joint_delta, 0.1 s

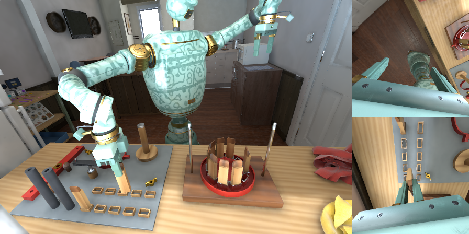R joints 58 80 -58 91 -128 103 99, 412 -528 188, 0 0 -100, -85 53 0, 13. L joints 138 53 -109 111 158 -118 95, 398 255 427, 0 0 -100, 0 -100 0, 110. Torso joints 377. Base. Camera 819 -569 543, -74 49 -47, 59 80 -9

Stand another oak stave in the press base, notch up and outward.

R577425481516435596470487 L500500500500500500500500 B500500500
